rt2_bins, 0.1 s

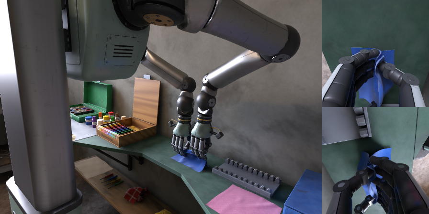R 441 -154 55, -2 1 -100, -99 17 2, 0, tips 0 -12 144, 23 -2 145, 0 4 147, -23 -3 145. L 463 -46 24, -3 0 -100, 98 -21 -3, 0, tips 0 12 142, 23 -2 145, 0 -5 145, -23 -3 145. Base. Camera -275 -535 454, 74 63 -24, 65 -76 2

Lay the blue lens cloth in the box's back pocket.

0 128 128 128 128 128 128 255 128 128 128 128 128 128 128 128 128 128 128 128 128 128 131 128 128 128 255 128 128 128 128 128 128 128 128 128 128 128 128 128 128 128
